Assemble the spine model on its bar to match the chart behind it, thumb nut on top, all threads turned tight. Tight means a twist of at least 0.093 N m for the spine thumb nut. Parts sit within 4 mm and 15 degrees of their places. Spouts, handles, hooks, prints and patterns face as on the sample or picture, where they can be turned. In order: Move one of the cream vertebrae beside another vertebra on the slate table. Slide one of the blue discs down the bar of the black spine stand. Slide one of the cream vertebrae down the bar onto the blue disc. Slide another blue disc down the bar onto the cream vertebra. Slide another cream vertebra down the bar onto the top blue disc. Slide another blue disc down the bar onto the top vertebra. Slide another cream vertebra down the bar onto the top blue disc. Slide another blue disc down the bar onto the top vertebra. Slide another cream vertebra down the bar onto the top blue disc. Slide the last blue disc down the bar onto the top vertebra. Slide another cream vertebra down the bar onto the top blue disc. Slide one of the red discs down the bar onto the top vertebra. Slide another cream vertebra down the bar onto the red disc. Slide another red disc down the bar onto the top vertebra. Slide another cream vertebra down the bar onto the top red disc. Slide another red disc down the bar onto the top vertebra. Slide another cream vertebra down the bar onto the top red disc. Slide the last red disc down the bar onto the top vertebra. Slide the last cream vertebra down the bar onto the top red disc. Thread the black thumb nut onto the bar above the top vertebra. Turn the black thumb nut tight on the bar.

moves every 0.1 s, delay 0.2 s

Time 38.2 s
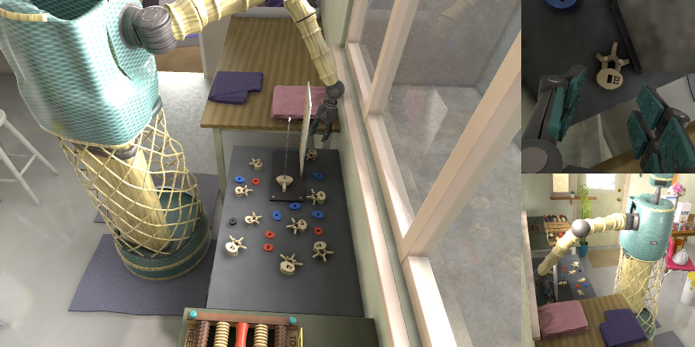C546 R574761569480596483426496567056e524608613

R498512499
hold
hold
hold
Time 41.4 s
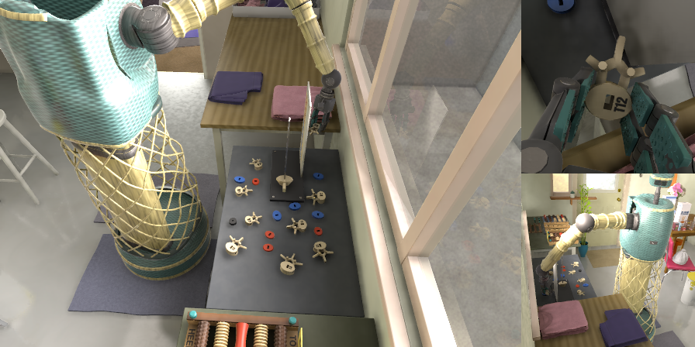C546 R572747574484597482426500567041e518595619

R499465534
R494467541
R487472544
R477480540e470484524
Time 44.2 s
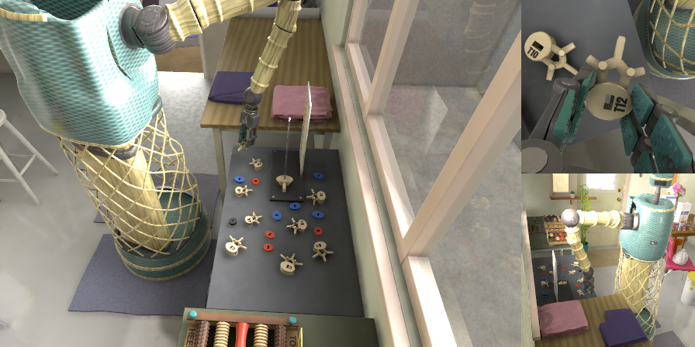C546 R486771568484597480422500562041e534602588

R499508500
hold
hold
hold
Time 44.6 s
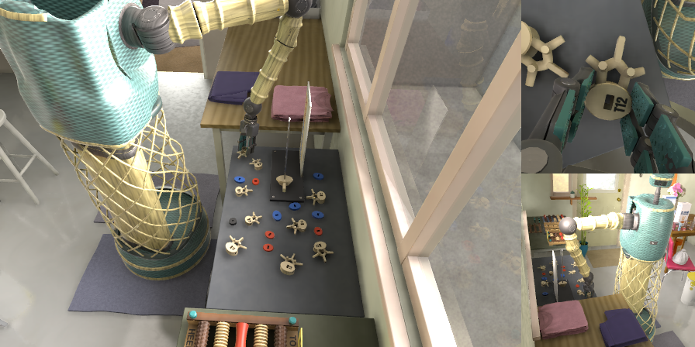C546 R485781568484597480422500562041e537613586

R499504500
R499508500499500501500
R500510499
R500508500500501500500e502508496
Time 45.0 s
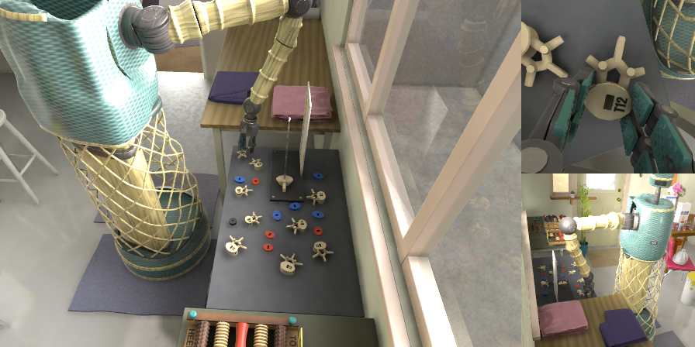C546 R485782568484597481422500563041e537614585

R499505499e503505493
R499501500500500500513e501502497
hold
hold
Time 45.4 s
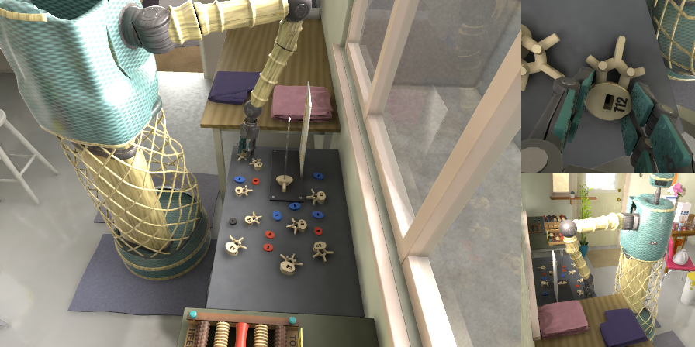C546 R485785567483597480422500563041e537617586

hold
R500498500
R502489502
R503480504
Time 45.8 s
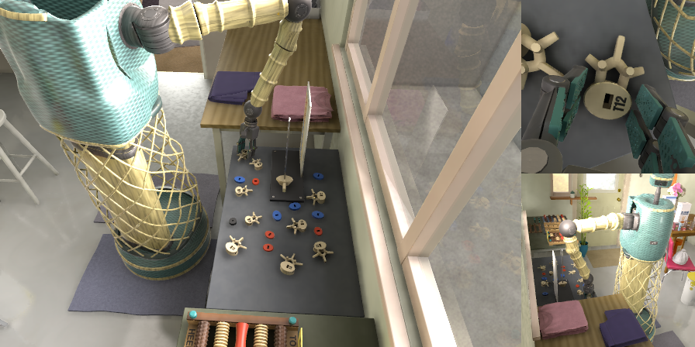C546 R485785568483596480422500563054e537618586

R502479504
R501481502
R501477501
R501470501
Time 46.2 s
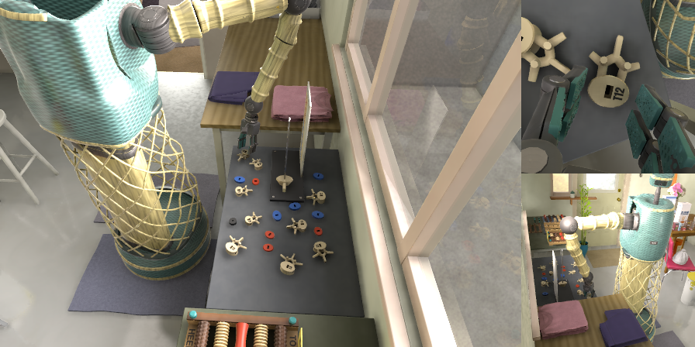C546 R486779569483596480422500563054e536610588

R499465501
R499463500
R499469500
R500478500
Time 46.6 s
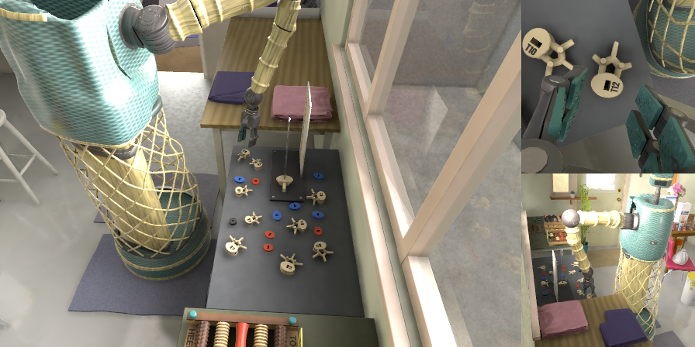C546 R487767569483597480422499563054e533597590

R500489500
hold
hold
hold
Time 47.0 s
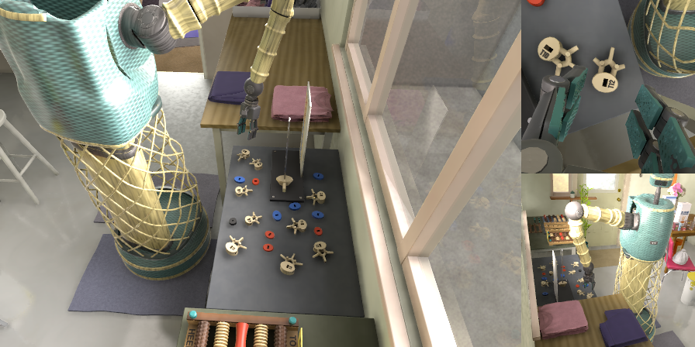C546 R486757569483597480422500563054e528586593

hold
B500500498
B498500492
B496500482
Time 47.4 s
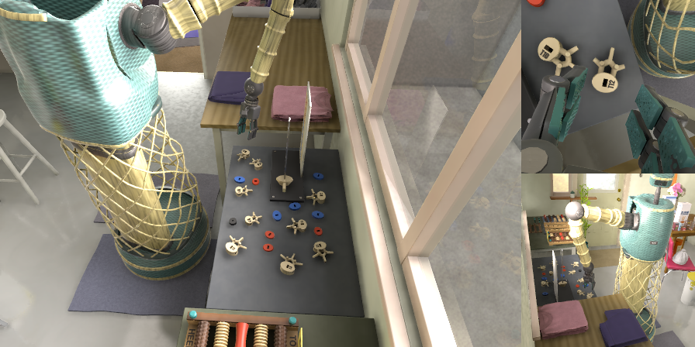C546 R486757569483596480422500563054e528586593

B495500473
R499499498 B493500464
B491500455
R499500499 B490501447
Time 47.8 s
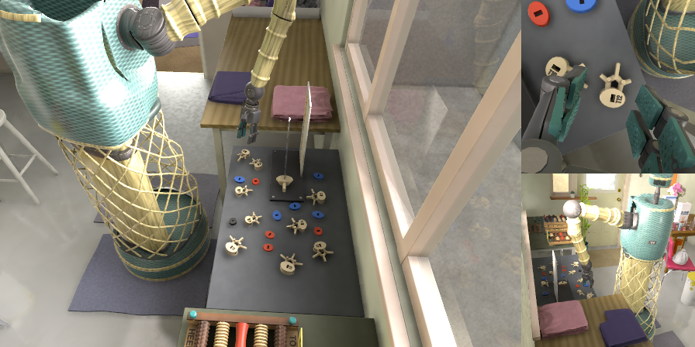C546 R487757561482596480425500567054e530586584

R499500498 B488501440
B487501434
B486501430
R499499500 B485501424
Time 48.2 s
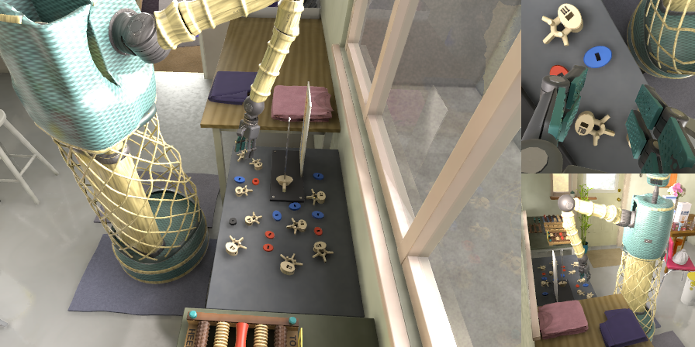C546 R484757532479596484439500579054e531586552

B484501421
B484501419
R499499500500501499500 B484501418
B484501418
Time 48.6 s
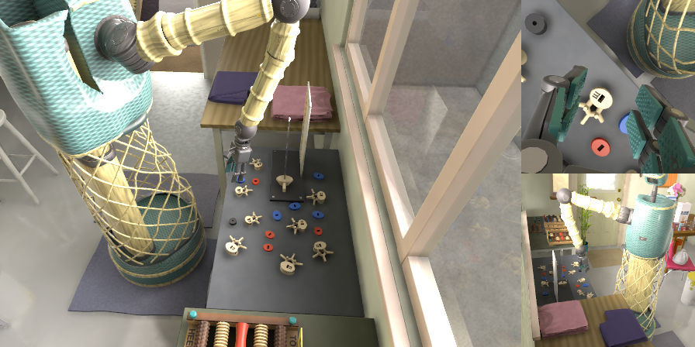C546 R474757497476596489458499591054e524586506

R499499501500500500500 B484501420
B484501423
B485501425
B486501430
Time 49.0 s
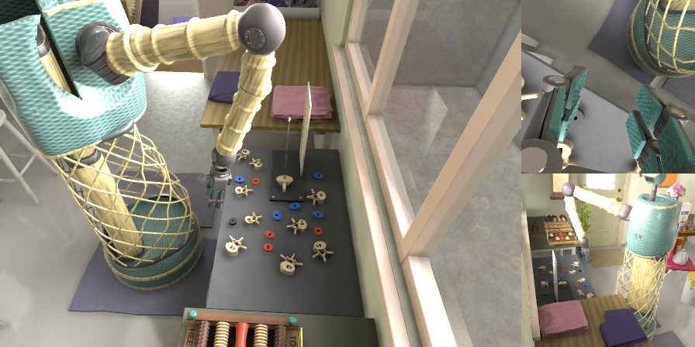C546 R454757463474597496482499598054e505586459

B487501436
R500500501 B488501442
B490501449
B491501457
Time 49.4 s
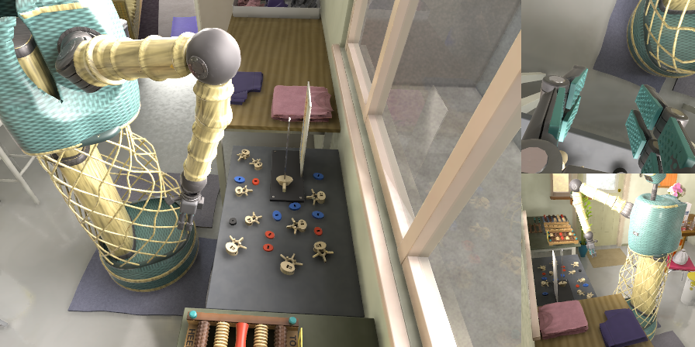C546 R434757442474597501500499600054e479586424

R501499501 B493501467
B495500476
R501500502 B497500484
R501500502
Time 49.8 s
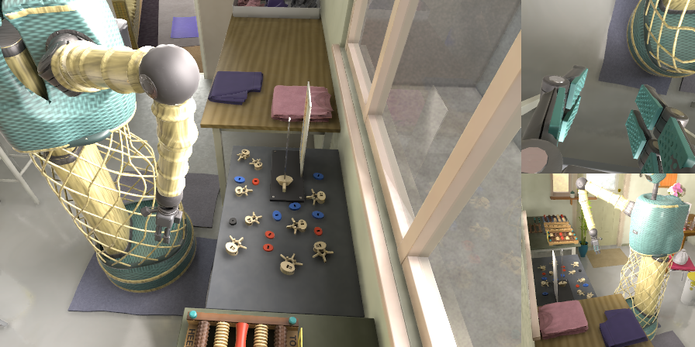C546 R416757428474597504515499599054e460586405

hold
hold
hold
hold
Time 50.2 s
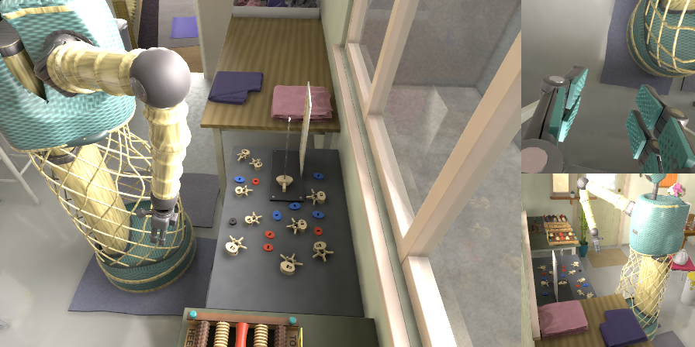C546 R414757426474597505516500599054e456586401

R512499509500500500504
R525498519500502499500
R537496525499505496500
R542493525498508493500
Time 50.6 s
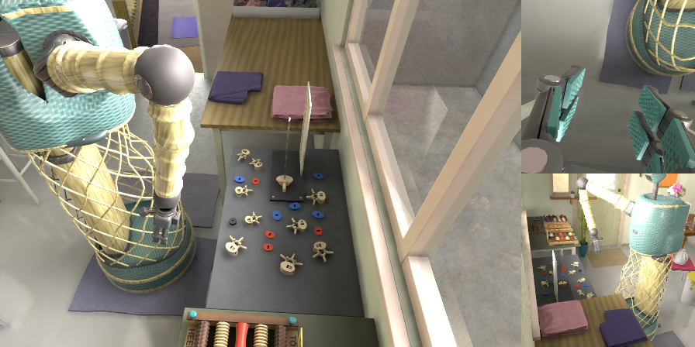C546 R418757429475597505517499599058e458586404

R545490519498512490500e483488485
R546488513497514488500e473490471
R548487508496515488500e471492469
R549487504495515488500
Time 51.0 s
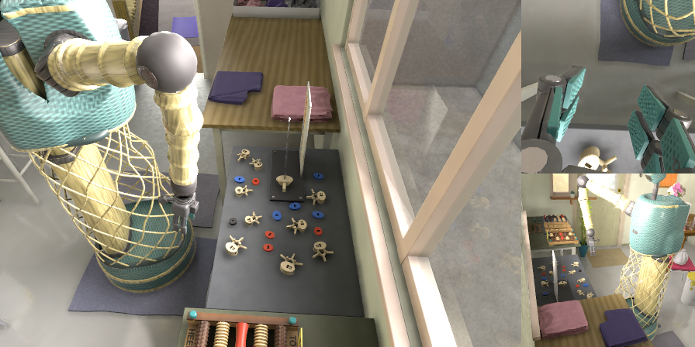C546 R433754437484599505528500596058e458581407

R550487501495515489500
R549487499494515489500e485501483
R550489499493515489500
R549492501493515489500
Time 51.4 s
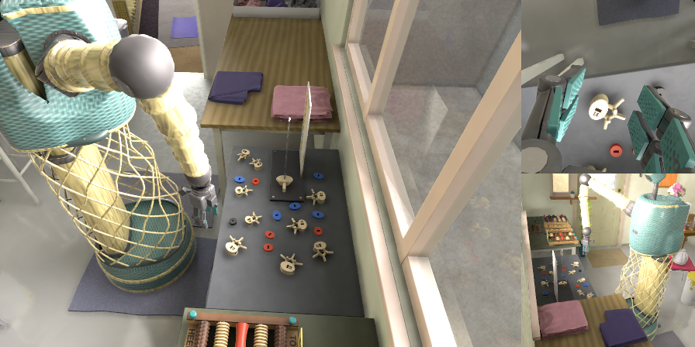C546 R455749439501600500548500588058e449578398

R550496504493515489500e506514499
R550499507492514490500e515517508
R548504512491514491500e527520520
R545508518490515491500e535522530
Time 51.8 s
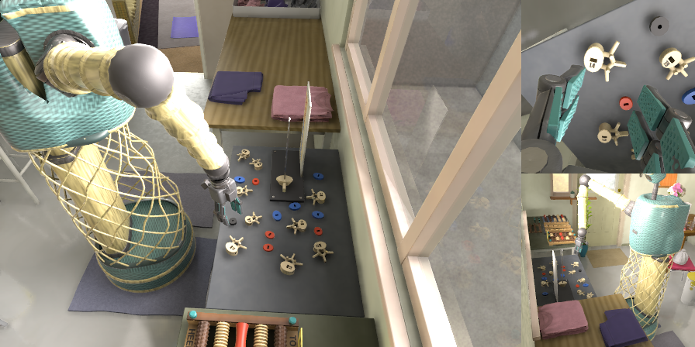C546 R479745440516598486569500572058e449582396

R542514524490515492500
R539519528490514492500
R534522532490514493500
R530525535489515494500
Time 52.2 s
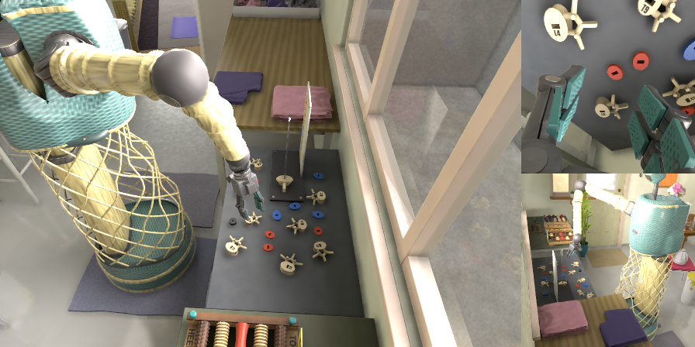C546 R496749446521593470582500557058e463591409

R527527537489514494500
R524529538489514495500
R521530538490512496500
R519529536493509497500
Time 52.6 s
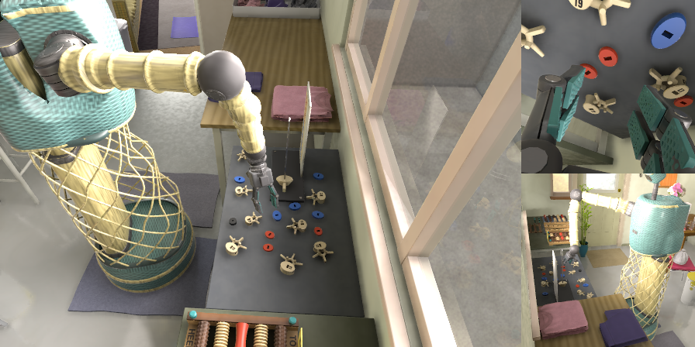C546 R511761462519583448594500535058e481605436

R515523529496505498500
R510517520498502499500
R505509510
hold
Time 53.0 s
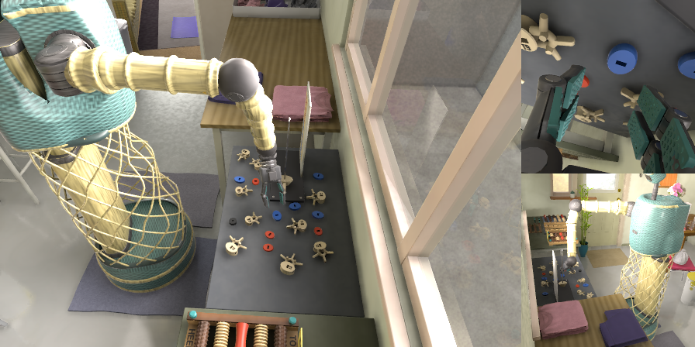C546 R519772476515577438597500523058e489621458

hold
hold
hold
hold
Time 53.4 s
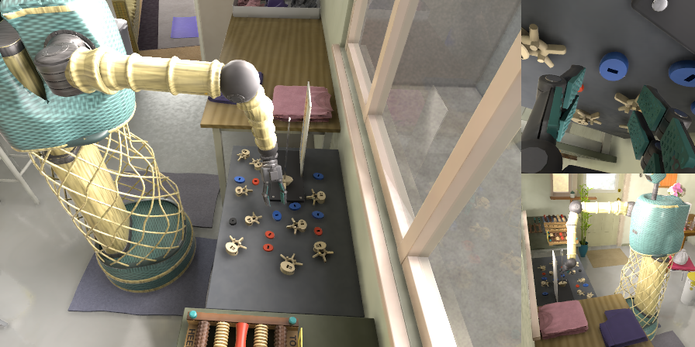C546 R520774478515577438597500524058e489624462

R500500499
R500500498
hold
R499499500
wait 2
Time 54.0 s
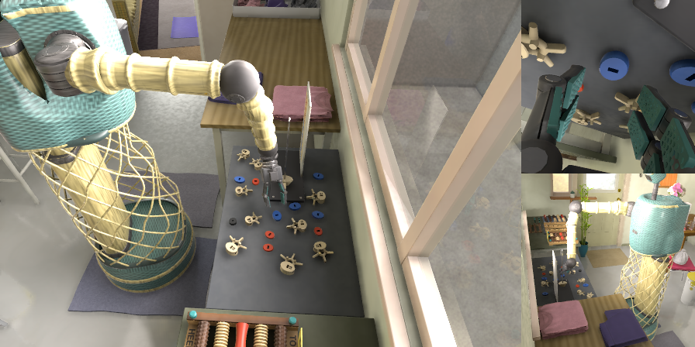C546 R520774477515577438597500524058e489624461

R502508494e500509494
R504516487e499514494
R504520484e499515495
R504518485e499513496
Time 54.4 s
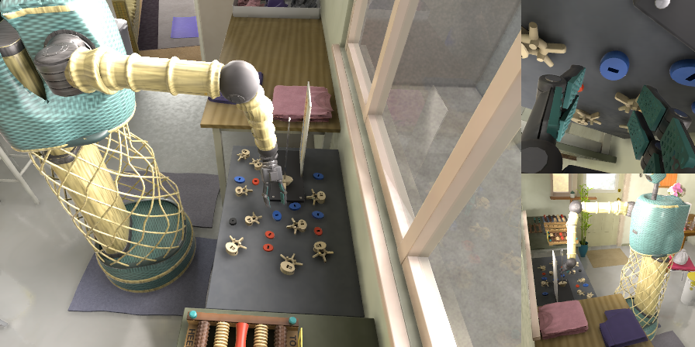C546 R520774477515577438597500524058e489625460

R503514488e499512496
R502510491
R500506495
hold
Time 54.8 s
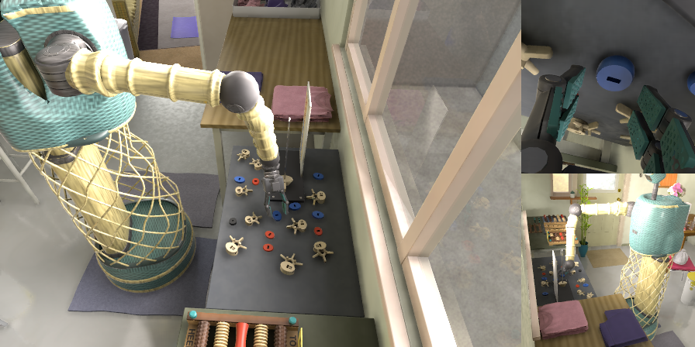C546 R522782470515577438597500524058e489631458

hold
R500499501500499500474
R500500500
hold
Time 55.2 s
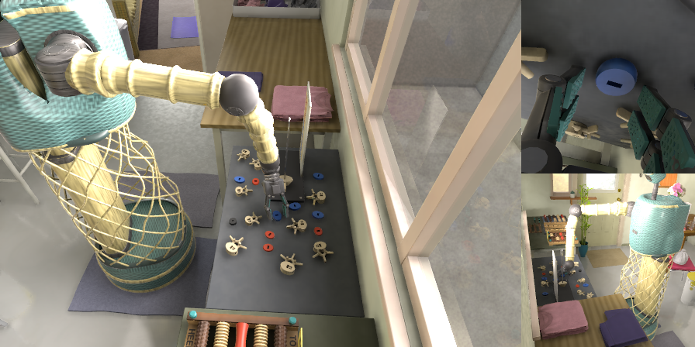C546 R522784469515577438597500524058e489632458

hold
hold
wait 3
R500488501
R499474501500499500500
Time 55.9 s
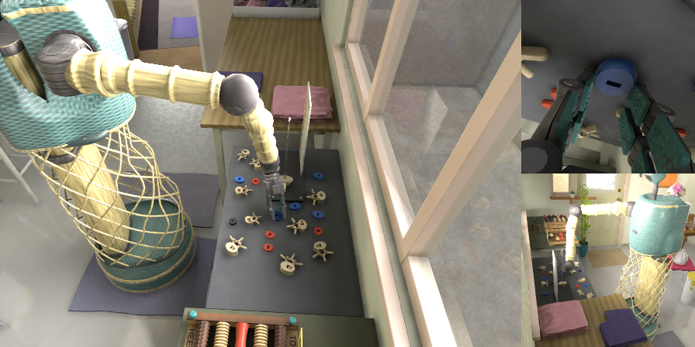C546 R522784469516577438597500524036e489632458

R499460503500495500500
R499452505500491500500
R499448507500486500500
R499447507499483500500
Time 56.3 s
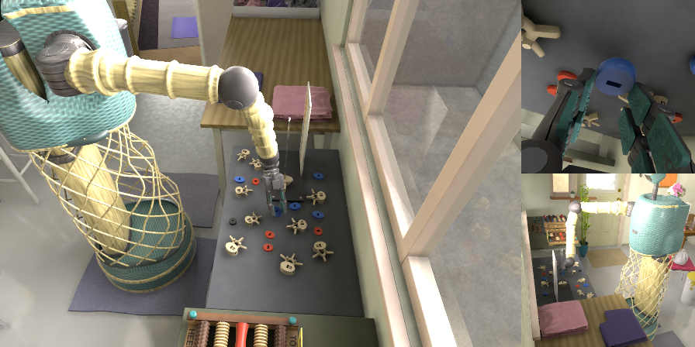C546 R522775469518577439596500528036e488623456

R500447508499483500500e490452490
R500447509499483500500e487452487
R500448510499482501500
R501448511499482500500
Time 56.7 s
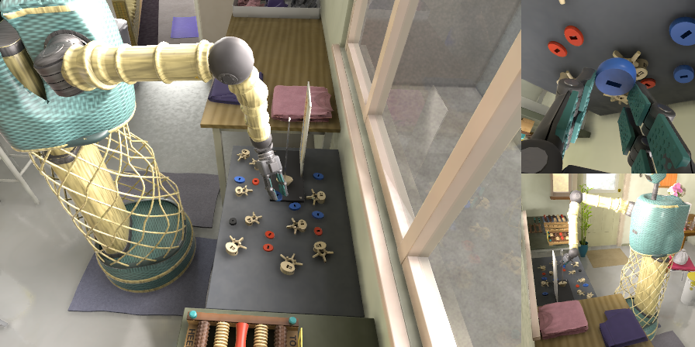C546 R522752472532577445587499550036e485601451

R502448513500482500500
R503449514500482500500
R504449514500482500500e477457488
R504449515499482500500e475458488
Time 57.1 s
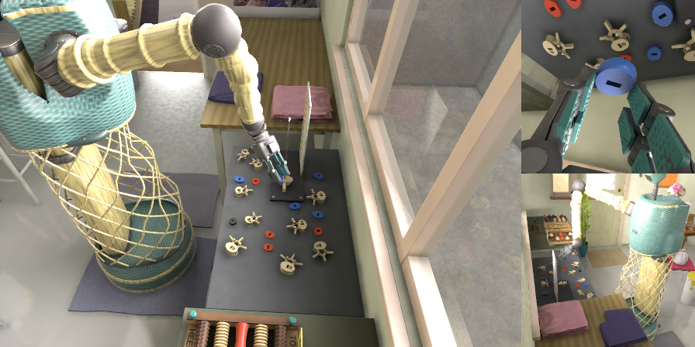C546 R522732476544577454572500569036e477580447

R505450517500482500500e474459490
R506451520500482500500e473461492
R507451523500482500500e473463494
R508453526500482500500e474466497
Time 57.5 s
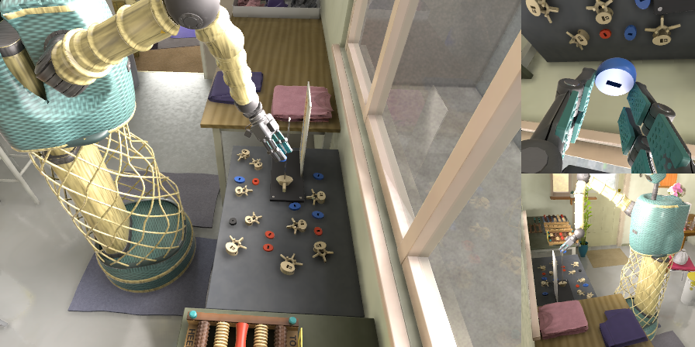C546 R524707484556577470548499588036e467562442

R510457531500482500500e477470502
R512463535500483500500e482476508
R513472540500486500500e491483516
R513481542500489500500
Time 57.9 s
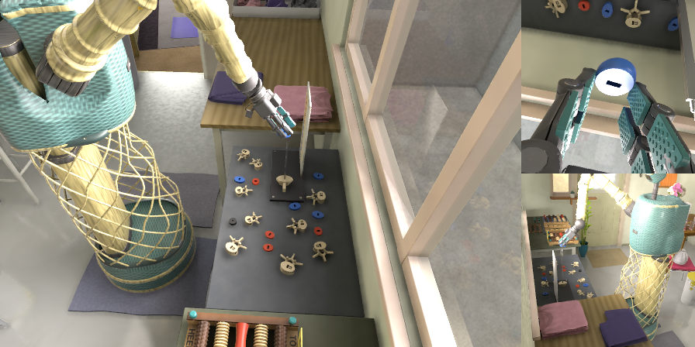C546 R527689493562577484525500597036e456547441

R509492536501493500500
R506498527501497500500
R503501513
hold
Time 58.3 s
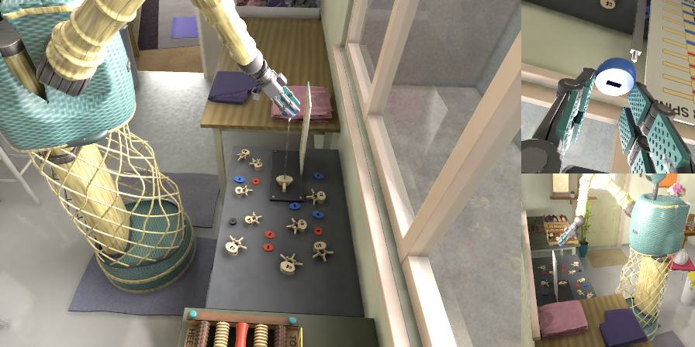C546 R532679511564577497506500600036e454541450

hold
hold
R500508500
R500517499499500500500
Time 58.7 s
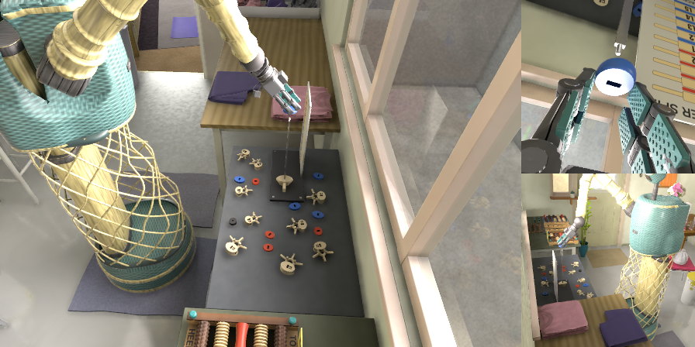C546 R533679515564577497505499600036e455541453

R500519499
R500516500
R499513500e509512495
R498513500
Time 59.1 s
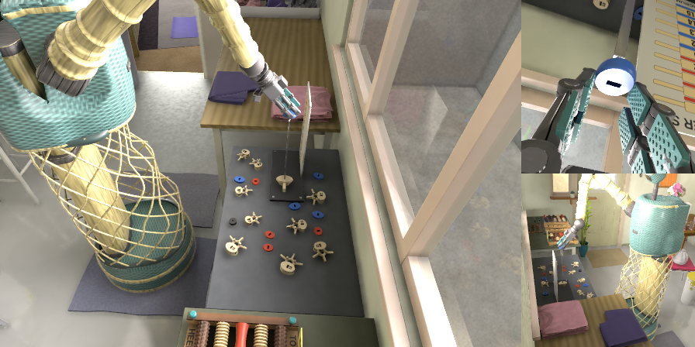C546 R533683514564577497505500600036e459545453

R499518500
R500525500500499500500
R500534501
R500540501
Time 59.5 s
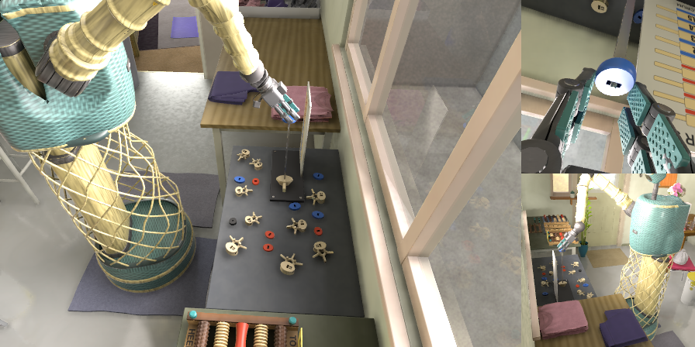C546 R533689514564577497505500600037e463551453

R499544500e523539499
R499545500e522540498
R499545500e520540500
R500544501e518539501
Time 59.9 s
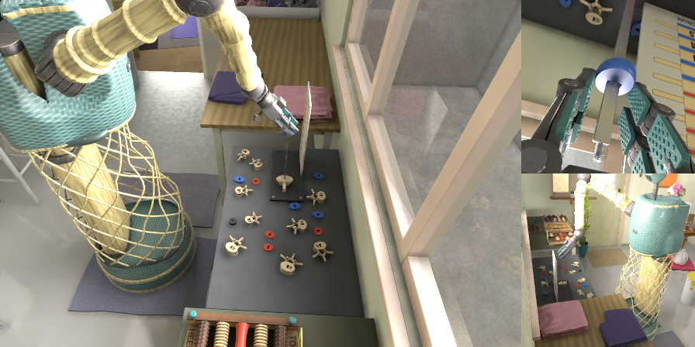C546 R533707514564577497505500600036e472564453

R500544501
R499544500
R499545500
R499544501e513541503
